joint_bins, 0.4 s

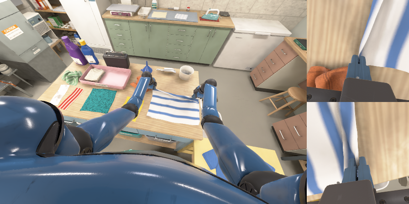R joints 6 39 52 12 -84 -97, 682 -226 43, 14 20 -97, 99 1 14, 7. L joints -3 36 56 11 -74 -89, 708 140 44, 30 -19 -93, -95 -1 -31, 2. Torso joints 787. Base. Camera 98 15 798, 52 11 -85, 21 -98 0

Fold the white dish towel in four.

128 138 105 128 138 126 17 128 136 109 129 137 126 0 128 128 128 128
